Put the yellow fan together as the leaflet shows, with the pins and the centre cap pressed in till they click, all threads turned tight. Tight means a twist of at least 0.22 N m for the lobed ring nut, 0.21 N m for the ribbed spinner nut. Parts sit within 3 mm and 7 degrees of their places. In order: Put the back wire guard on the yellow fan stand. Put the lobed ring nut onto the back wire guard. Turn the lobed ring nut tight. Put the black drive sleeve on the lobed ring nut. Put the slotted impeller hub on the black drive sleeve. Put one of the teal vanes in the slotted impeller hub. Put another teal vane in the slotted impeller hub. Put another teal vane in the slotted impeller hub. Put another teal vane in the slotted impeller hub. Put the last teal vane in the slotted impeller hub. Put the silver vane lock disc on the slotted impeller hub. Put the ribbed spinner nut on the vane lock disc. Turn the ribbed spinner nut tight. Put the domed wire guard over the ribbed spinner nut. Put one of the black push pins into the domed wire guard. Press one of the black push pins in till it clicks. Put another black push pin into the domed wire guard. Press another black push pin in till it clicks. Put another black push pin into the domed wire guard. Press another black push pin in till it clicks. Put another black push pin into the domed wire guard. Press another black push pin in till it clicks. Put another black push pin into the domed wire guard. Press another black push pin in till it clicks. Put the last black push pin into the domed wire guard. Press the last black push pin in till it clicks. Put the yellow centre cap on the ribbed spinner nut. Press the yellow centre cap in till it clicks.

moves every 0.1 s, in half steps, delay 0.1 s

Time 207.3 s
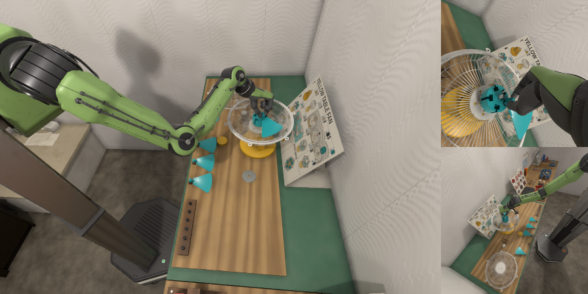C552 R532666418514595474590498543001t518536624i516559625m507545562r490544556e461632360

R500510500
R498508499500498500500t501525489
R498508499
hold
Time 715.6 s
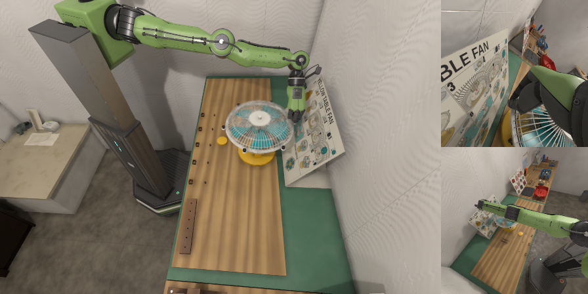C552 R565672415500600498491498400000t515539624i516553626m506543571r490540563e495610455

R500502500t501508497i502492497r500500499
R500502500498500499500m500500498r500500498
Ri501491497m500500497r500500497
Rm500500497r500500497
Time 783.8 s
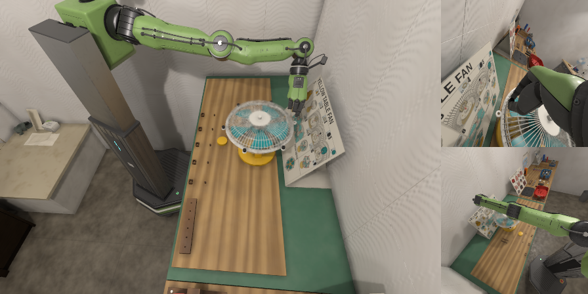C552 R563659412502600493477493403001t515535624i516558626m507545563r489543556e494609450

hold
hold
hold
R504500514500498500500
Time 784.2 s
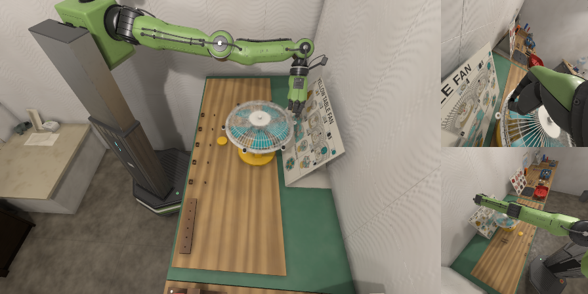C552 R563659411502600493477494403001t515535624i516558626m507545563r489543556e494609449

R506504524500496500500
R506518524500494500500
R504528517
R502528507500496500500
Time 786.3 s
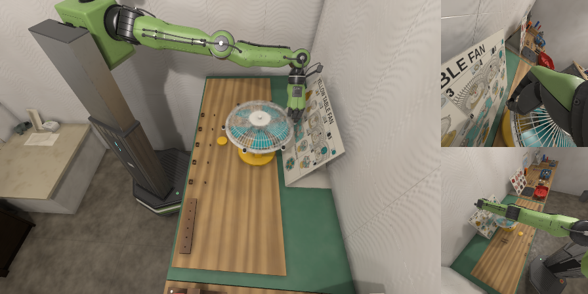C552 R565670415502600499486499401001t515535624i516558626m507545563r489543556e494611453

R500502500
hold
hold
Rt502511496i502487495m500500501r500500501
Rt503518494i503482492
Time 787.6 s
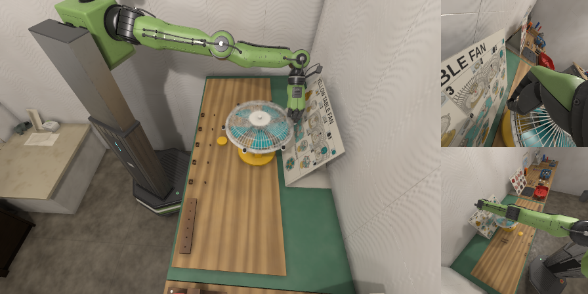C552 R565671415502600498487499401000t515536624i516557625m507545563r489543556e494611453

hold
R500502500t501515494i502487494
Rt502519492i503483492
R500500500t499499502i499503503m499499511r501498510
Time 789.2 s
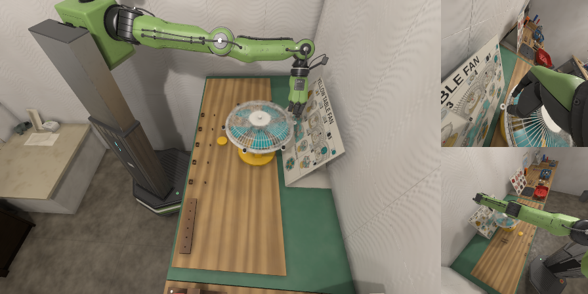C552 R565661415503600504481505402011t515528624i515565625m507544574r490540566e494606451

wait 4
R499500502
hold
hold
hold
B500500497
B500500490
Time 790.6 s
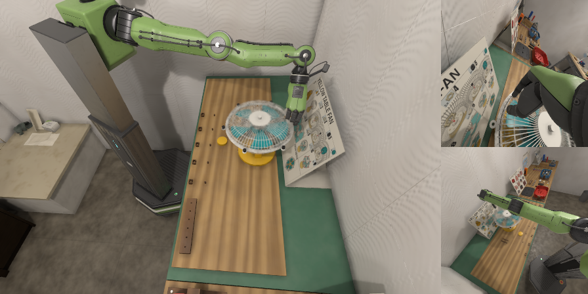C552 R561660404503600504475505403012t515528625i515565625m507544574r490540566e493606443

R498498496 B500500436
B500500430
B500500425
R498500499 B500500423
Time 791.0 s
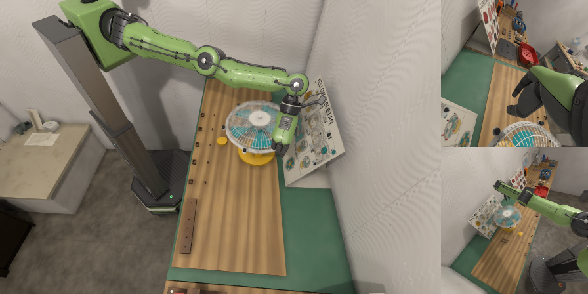C552 R544660368504600504457505410012t515528625i515565625m507544574r490540566e485606420

B500500421
B500500421
B500500424
B500500429
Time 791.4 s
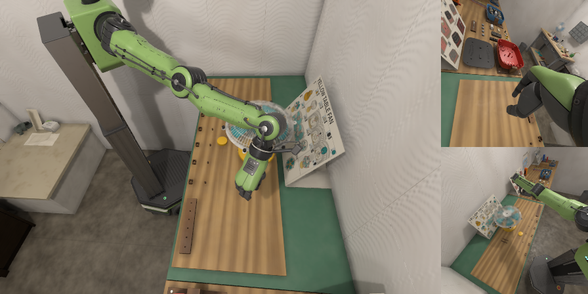C552 R510661326505600503435505424012t515528625i515565625m507544574r490540566e469606394

B500500435
B500500443
R502498504 B500500453
B500500463
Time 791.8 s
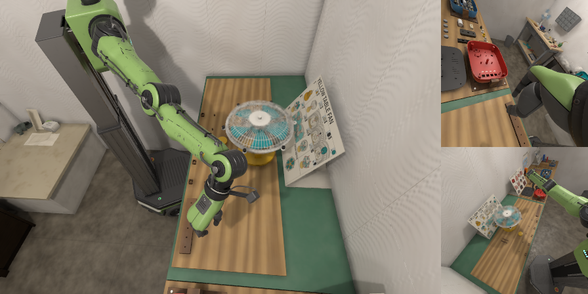C552 R480661302506600502422506437012t515528625i515565625m507544574r490540566e451606376

B500500474
R502500502 B500500486
R504500504
hold
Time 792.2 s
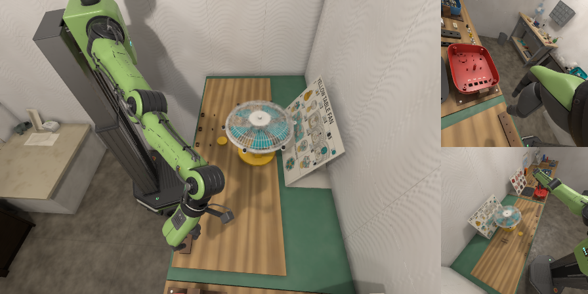C552 R469660294506600502418506443012t515528625i515565625m507544574r490540566e443606369

hold
hold
hold
R506502496496494502500
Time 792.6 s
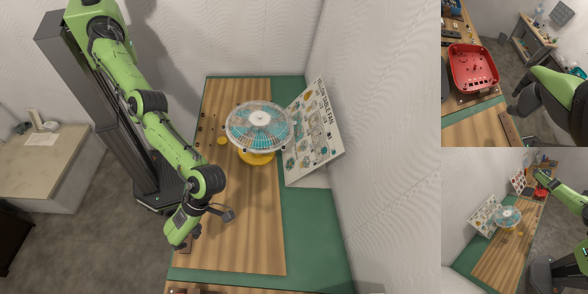C552 R469660295506600501418505443012t515528625i515565625m507544574r490540566e443606369

R514508493492488504500
R524514493488480507500
R531520490486474509500
R535522488484470509500
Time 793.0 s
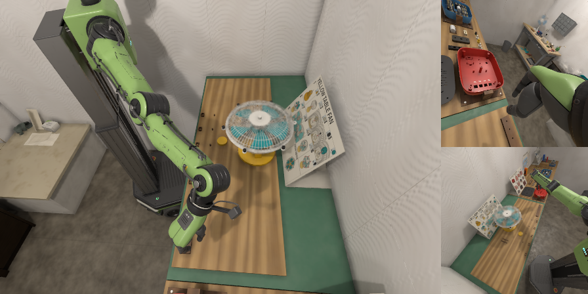C552 R473663293502600496425499434012t515528625i515565625m507544574r490540566e443609370

R537522488484468507500
R537522488484468507500
R535522490482468507500
R535522490484468507500
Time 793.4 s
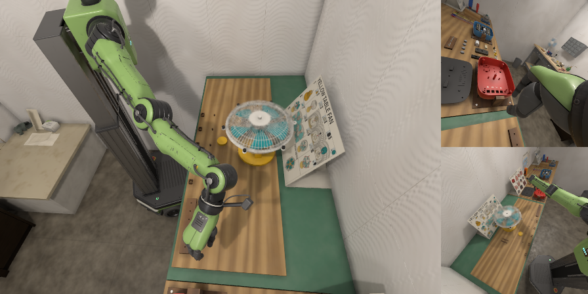C552 R480667290498599484443486419012t515528625i515565625m507544574r490540566e443616371

R534522492484468507500
R532520492484468505500
R532520492486468505500
R532518494486466505500
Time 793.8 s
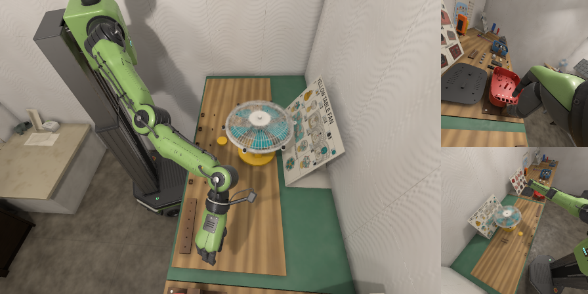C552 R488672288499596472464474410012t515528625i515565625m507544574r490540566e440622372

R530518496486466505500
R528518496486466507500
R526516497486466505500
R526516499488466505500
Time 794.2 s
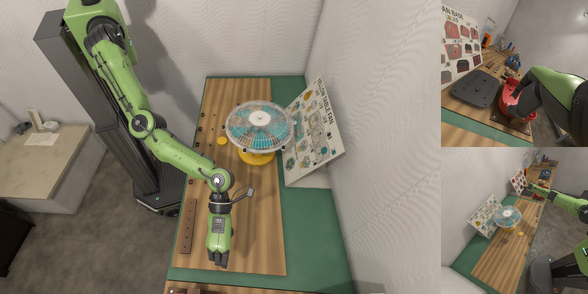C552 R494676287503593463489464407012t515528625i515565625m507544574r490540566e436627371

R524514501488466505500
R524514503488466505500
R522512505490466505500
R520512505490466505500
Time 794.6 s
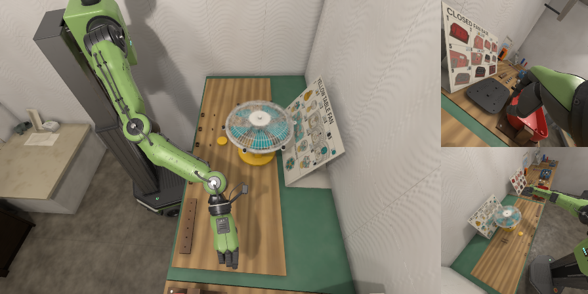C552 R499679287508590457511457410012t515528625i515565625m507544574r490540566e431630369

R518510505490466505500
R517510509492464504500
R517510511492464506500
R515508511492464506500
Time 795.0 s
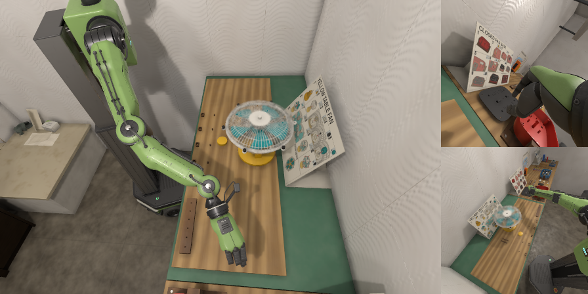C552 R503681288518587454537451421012t515528625i515565625m507544574r490540566e425630367

R513506513494464504500
R511506515494466504500
R509504518496466506500
R509502520496464506500
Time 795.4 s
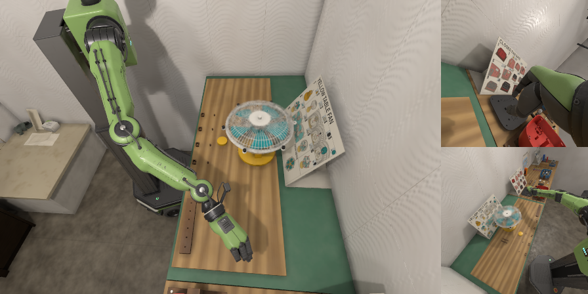C552 R507683291525586456558450436012t515528625i515565625m507544574r490540566e421628365

R507502522496464506500
R505502524498464506500
R503500526498464506500
R501500526500464506500
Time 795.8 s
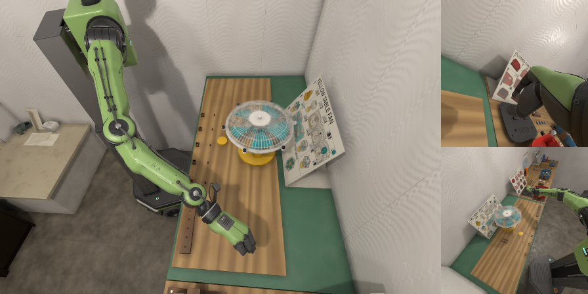C552 R508683296532586461574451453012t515528625i515565625m507544574r490540566e418625362

R500496528500464506500
R498494530500464506500
R496494532500464508500
R496492534500464508500
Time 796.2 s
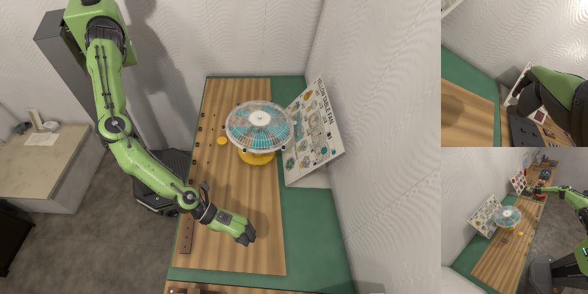C552 R508682303538588471587456477012t515528625i515565625m507544574r490540566e416621360

R494492536502464506500
R492490539504464506500
R490490539504466508500
R488488541504466508500
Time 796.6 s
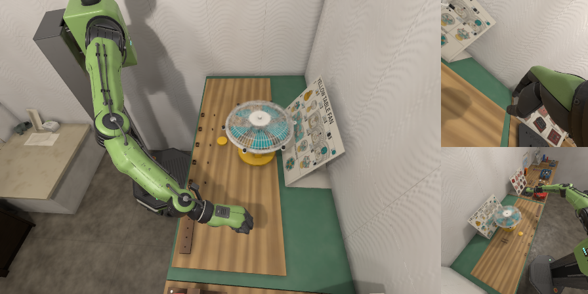C552 R507681311539590483592460501012t515528625i515565625m507544574r490540566e416617359

R489486545504464506500
R487484545506464506500
R485484547506464506500
R483482547506464506500
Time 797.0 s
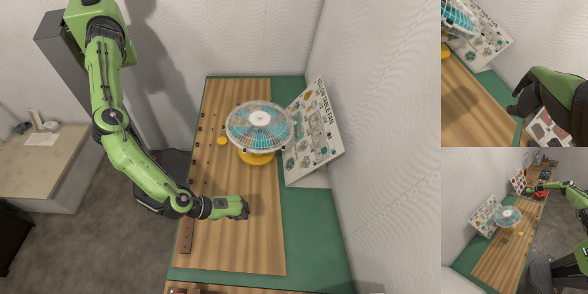C552 R504678321538592496590464523012t515528625i515565625m507544574r490540566e417612358

R481480549506464506500
R481480549508466508500
R479480549508466506500
R479480549508466506500
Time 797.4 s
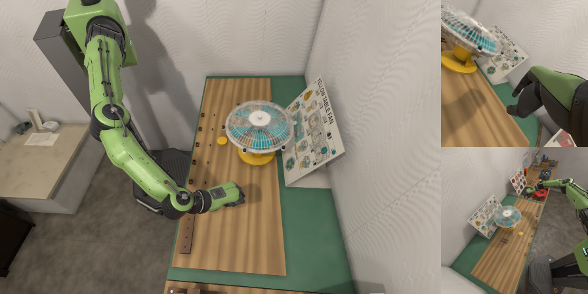C552 R500674331533594510583466544012t515528625i515565625m507544574r490540566e419608358

R481480545508470504500
R484484535506476504500
R487490523504484502500
R495494512
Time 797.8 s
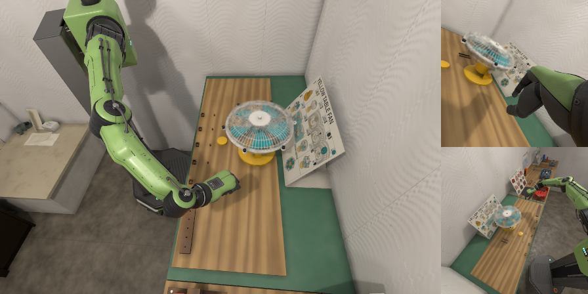C552 R496671340527594520573466559012t515528625i515565625m507544574r490540566e420605358

hold
hold
hold
R492498508502496504500
R483496517506490508500
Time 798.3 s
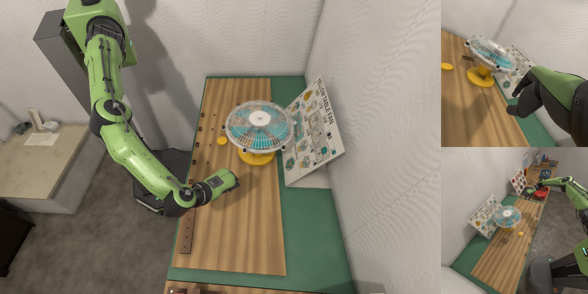C552 R496670341527594522572465560012t515528625i515565625m507544574r490540566e420605358

R476492527511484509500
R468490536515480511500
R462488542517476513500
R459488546517476515500
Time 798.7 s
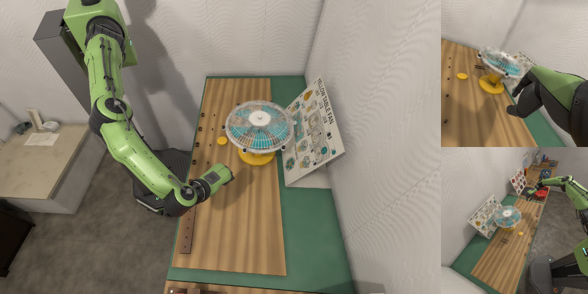C552 R490669347516593532567465566012t515528625i515565625m507544574r490540566e421604358

R459486546519476517500
R459484546519474517500
R458486544519474515500
R458486542519476515500
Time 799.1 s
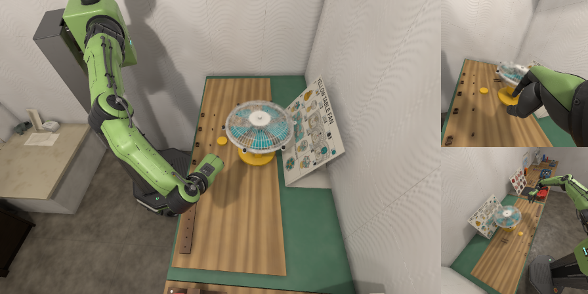C552 R480666357498589546558464573012t515528625i515565625m507544574r490540566e422601358

R458484542521476515500
R456482543521476517500
R456482543521476517500
R458484540519478515500
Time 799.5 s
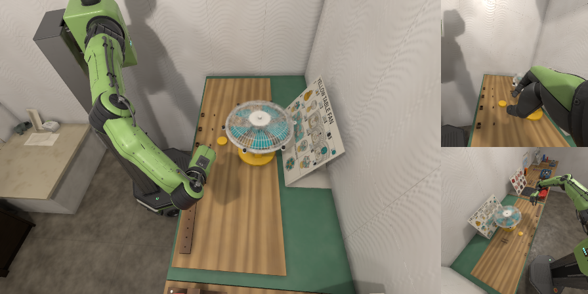C552 R472663365482581555551459576012t515528625i515565625m507544574r490540566e423601359

R462484536519480515500
R466484532517482513500
R473488524513486509500
R481492515508490506500
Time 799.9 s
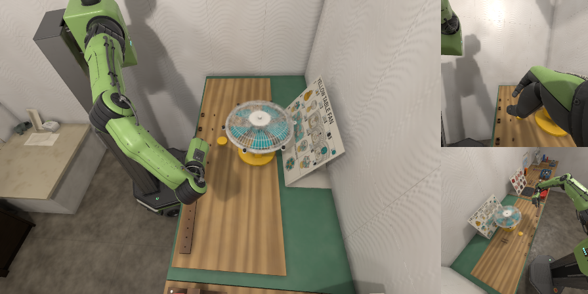C552 R462659374464569562543453577012t515528625i515565625m507544574r490540566e424600359

R490496509504496504500
hold
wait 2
B500500501
B500500507
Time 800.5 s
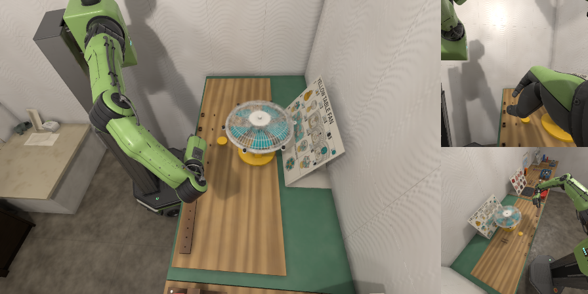C552 R460658375460567563542452577012t515528625i515565625m507544574r490540566e424600359

B500500515
B500500524
R502500504 B500500531
B500500539
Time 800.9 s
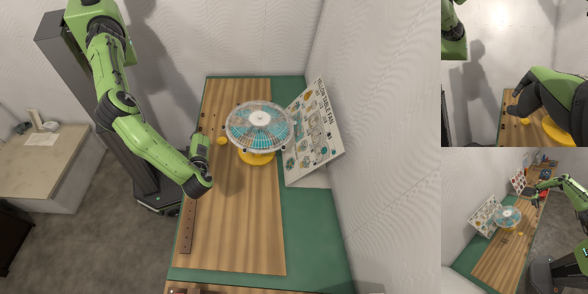C552 R464658379458567561539452579012t515528625i515565625m507544574r490540566e428600361

B500500546
R500498502 B500500552
B500500558
B500500564
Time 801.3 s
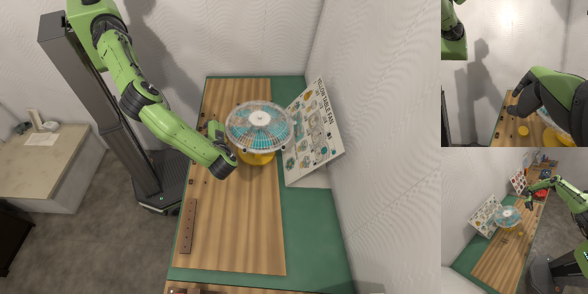C552 R476658393450567555528452583012t515528625i515565625m507544574r490540566e443600370

B500500569
B500500573
R499498504 B500500576
B500500580
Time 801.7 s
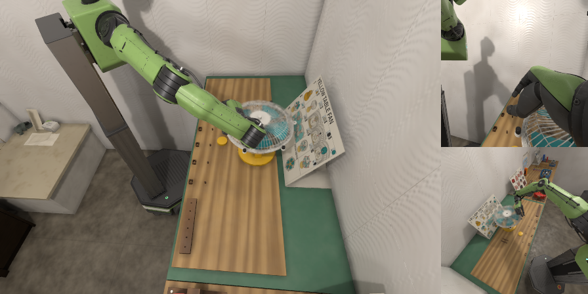C552 R490658416440567544511452587012t515528625i515565625m507544574r490540566e462600388

R499500502500498500500 B500500583
B500500584
B500500586
B500500585
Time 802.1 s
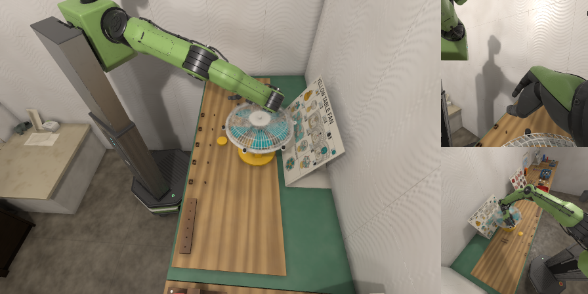C552 R500658448431567528489452587012t515528625i515565625m507544574r490540566e481600414

B500500584
B500500583
B500500581
B500500577
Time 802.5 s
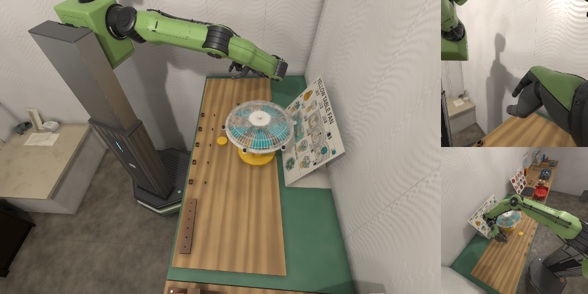C552 R503658478426567512470452582012t515528625i515565625m507544574r490540566e492600444

B500500574
B500500569
B500500564
B500500559
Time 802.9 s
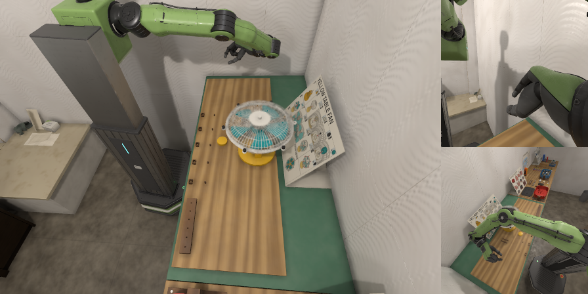C552 R498658513426567493450452572012t515528625i515565625m507544574r490540566e496600473

R499500498 B500500553
B500500546
B500500539
R501500497 B500500532
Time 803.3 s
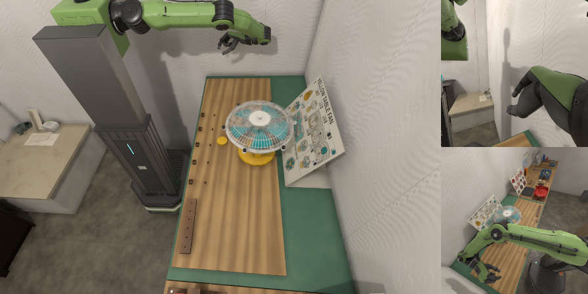C552 R490658533428567481439452563012t515528625i515565625m507544574r490540566e494600493

B500500524
R501500497500502500500 B500500516
B500500508
B498500502
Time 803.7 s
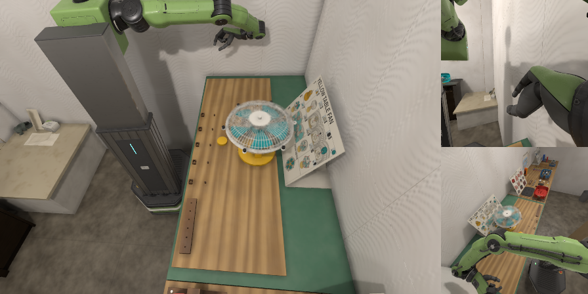C552 R485658542430567476435452559012t515528625i515565625m507544574r490540566e493600503

B492500500
B483500500
B473500500
B465500500
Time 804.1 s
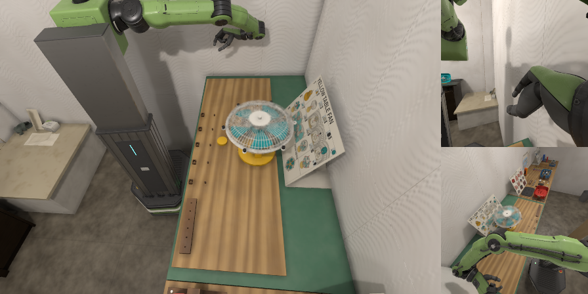C552 R485658541429567475435452559012t515528625i515565625m507544574r490540566e493600500

B457500500
B451500500
B445500500
B439500501
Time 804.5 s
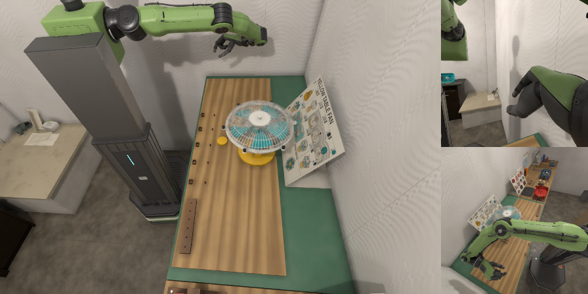C552 R486658522429567476435452559012t515528625i515565625m507544574r490540566e493600483

B435500501
B432500501
B429500501
B428500501
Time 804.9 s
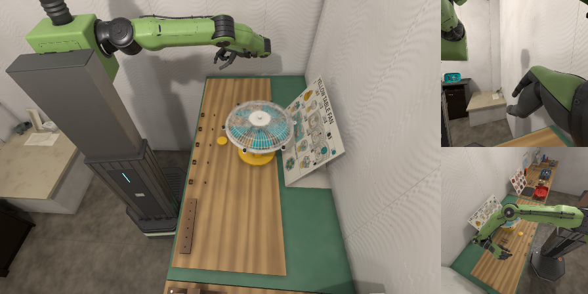C552 R487658495430567476434452558012t515528625i515565625m507544574r490540566e495600456

B429500501
B430500500
B431500500
B435500500
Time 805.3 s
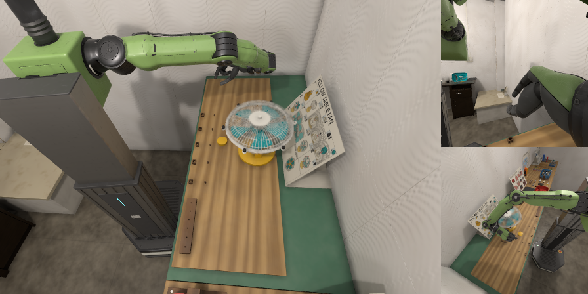C552 R488658465430567475434452558012t515528625i515565625m507544574r490540566e496600425

B440500501
B445500501
B450500501
B457500500
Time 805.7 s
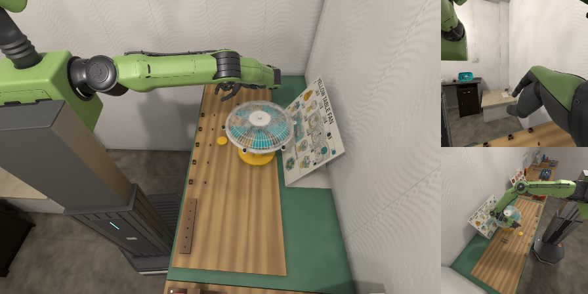C552 R490658438430567476434452558012t515528625i515565625m507544574r490540566e497600399

B466500500
B474500500
B482500500
B491500500
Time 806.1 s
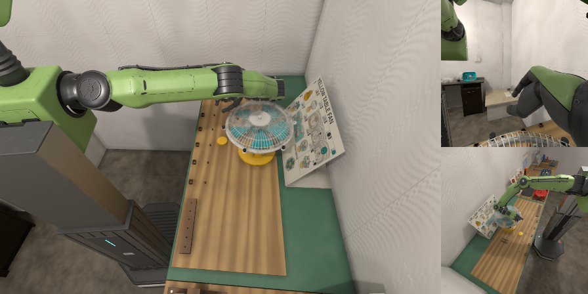C552 R490658422430567476434452558012t515528625i515565625m507544574r490540566e498600384

B498500496
B501500486
B500500470
R501500496 B500500456
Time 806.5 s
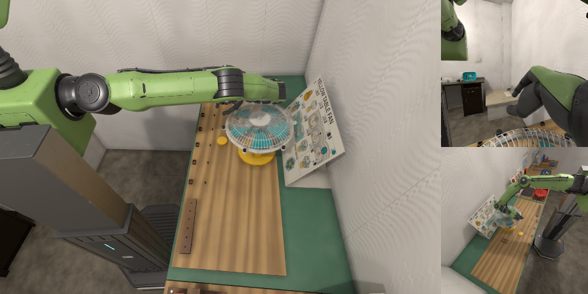C552 R491658420429567476435452559012t515528625i515565625m507544574r490540566e499600380

B500500444
R502498493 B500500435
B500500429
B500500427
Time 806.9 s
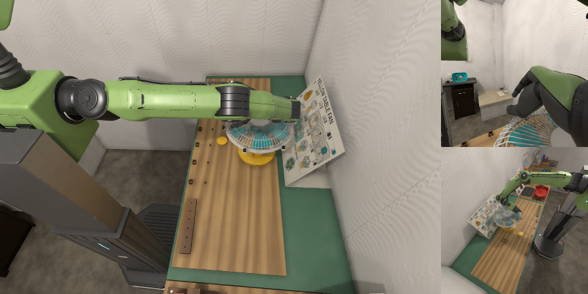C552 R501658399426567488445452568012t515528625i515565625m507544574r490540566e501600360

B500500427
R499500498 B500500429
B500500435
R498500501 B500500445
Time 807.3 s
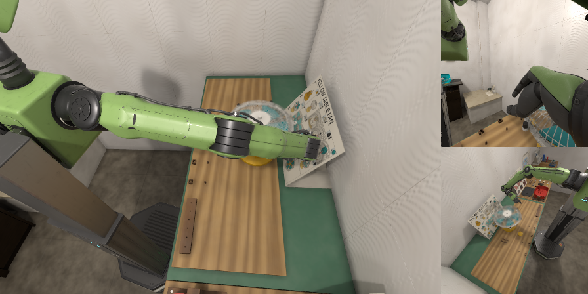C552 R508658370425567504461452579012t515528625i515565625m507544574r490540566e500601332

B500500456
R498498504 B500500469
R499498504 B500500485
R499498504
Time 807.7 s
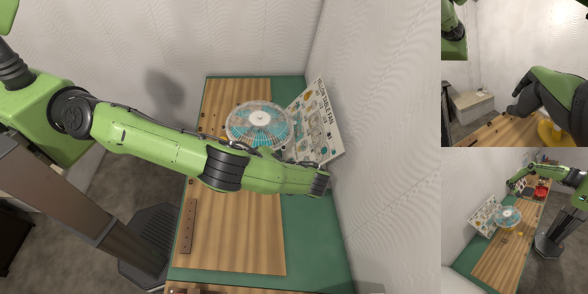C552 R509658352427567514473452583012t515528625i515565625m507544574r490540566e496601314

hold
hold
hold
hold
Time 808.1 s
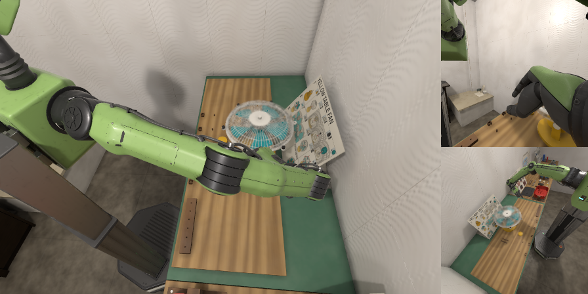C552 R509658351427567514473452584012t515528625i515565625m507544574r490540566e496600314

R506500500504500496500
R511500500508500488500
R520498499515498481500
R525494499519498477500
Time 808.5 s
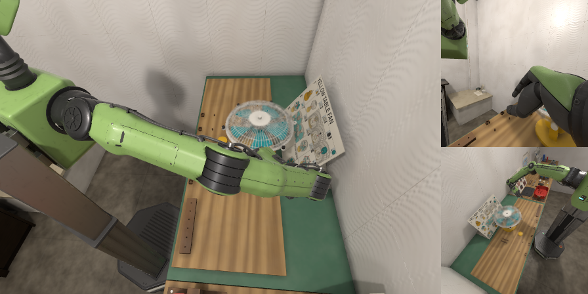C552 R510658351429569516471451582012t515528625i515565625m507544574r490540566e496600314

R530492498522498474500
R531492499523498472500
R531492499522500471500
R532492497522500471500
